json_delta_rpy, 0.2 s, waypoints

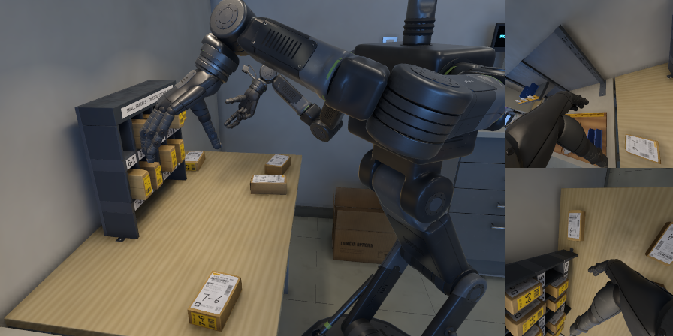R 298 -590 1075, 90 37 -24, -7 -42 -90, 96, tips 15 -12 123, 24 105 125, 7 106 125, -10 40 66, -22 39 59. L 566 93 1203, 0 0 -100, -100 0 0, 96, tips 15 12 123, 21 -106 124, 4 -106 125, -13 -107 122, -28 -104 102. Base. Camera 641 686 1412, -30 -87 -40, -94 33 -3

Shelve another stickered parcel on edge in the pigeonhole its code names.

{"right": {"position": {"x": -56.1, "y": -8.9, "z": -20.9}, "rotation": {"roll": -11.0, "pitch": 2.1, "yaw": 9.8}, "thumb": {"thumb_x": 0.1, "thumb_y": 0.0, "thumb_z": 0.2}, "index": {"index_x": 0.0, "index_y": 1.3, "index_z": -0.2}, "middle": {"middle_x": 0.0, "middle_y": 0.2, "middle_z": 0.0}, "ring": {"ring_x": 0.0, "ring_y": 0.2, "ring_z": 0.8}, "little": {"little_x": 0.3, "little_y": -0.1, "little_z": -0.5}}, "left": {"position": {"x": 0.0, "y": 0.1, "z": 0.0}}, "base": {"forward": 0.0, "left": 0.2, "turn_left": 0.0}}
